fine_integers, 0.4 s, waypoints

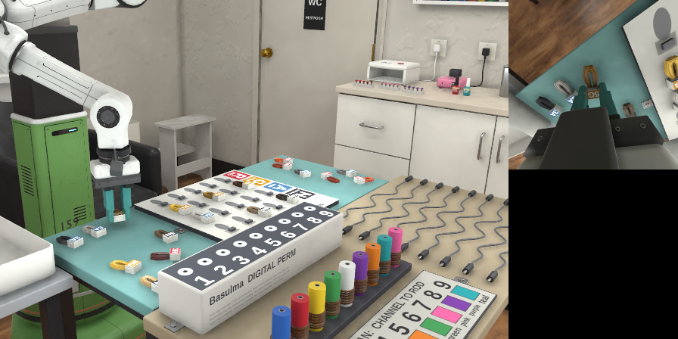R 591 -243 33, 0 0 -100, 39 92 0, 24. Base. Camera 1502 -888 494, -60 73 -31, 77 64 2
59108,-24317,3290,6232,30766,-2,2422,0,0,0

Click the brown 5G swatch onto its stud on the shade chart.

60560,-17920,7434,6158,30779,82,20,-16,2,0
